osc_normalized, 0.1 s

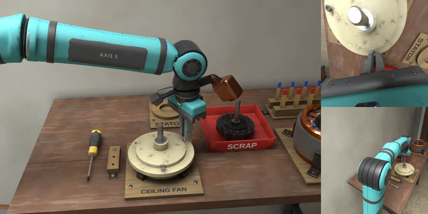R 676 333 79, 0 0 -100, -78 63 0, 9. Camera 841 -394 639, -26 80 -53, 95 30 -3

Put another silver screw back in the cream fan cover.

[-0.001, -0.002, -0.005, 0.000, 0.000, 0.000, 1.00]
